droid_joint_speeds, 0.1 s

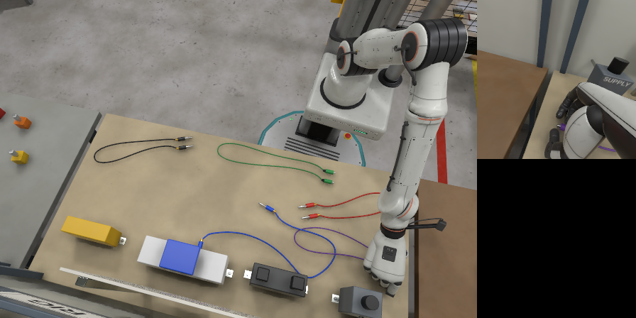R joints -26 34 115 11 -12 29, 624 321 819, 1 36 -93, 100 -3 0, 13, tips 24 42 155, 24 92 157, 9 62 105, -14 57 94, -30 56 85. Torso joints 522. Base. Camera 877 -101 1875, -40 -16 -90, -35 94 -1

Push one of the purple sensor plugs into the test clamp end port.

[0.12, -0.03, 0.09, -0.42, -0.07, 0.35, 0.90, 0.000, 0.000, 0.000, 0.000, 0.000, 0.000, 0.000, 0.000, 0.000, 0.000, 0.000, 0.000, 0.000, 0.000, 0.000, 0.000, 0.000, 0.000, 0.00]
